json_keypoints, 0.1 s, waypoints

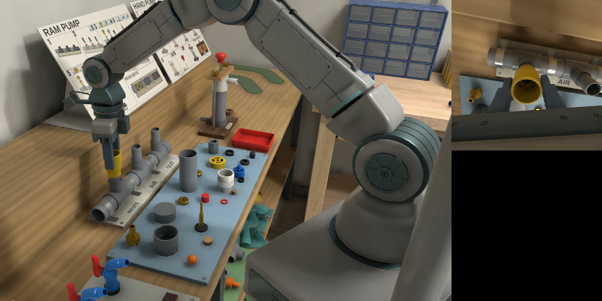R 631 231 926, 1 1 -100, 74 -67 0, 41. Base. Camera -204 589 1433, 67 -57 -48, -64 -77 4
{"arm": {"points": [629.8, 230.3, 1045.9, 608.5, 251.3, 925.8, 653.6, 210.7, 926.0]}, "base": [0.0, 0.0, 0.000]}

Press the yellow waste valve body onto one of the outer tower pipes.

{"arm": {"points": [629.9, 229.8, 1026.5, 611.4, 246.9, 906.5, 649.0, 213.0, 906.6]}, "base": [0.0, 0.0, 0.001]}
